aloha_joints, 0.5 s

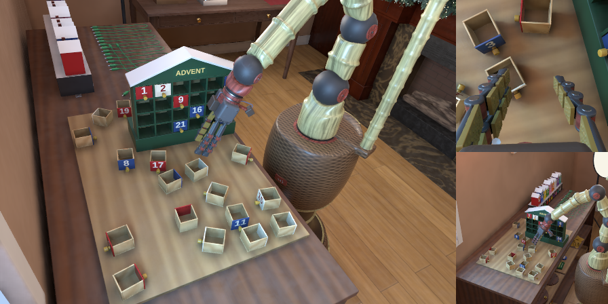R joints 11 -9 31 113 -22 23 40, 529 -139 108, 35 -22 -91, -53 -85 0, 59. Torso joints 140. Camera 1095 444 778, -58 -48 -65, -70 70 11
[0.193, -0.161, 0.536, 1.981, -0.388, 0.407, 0.693, 0.45, 0.140]

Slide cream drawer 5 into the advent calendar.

[0.246, -0.130, 0.480, 2.041, 0.156, 0.327, -0.259, 0.45, 0.140]
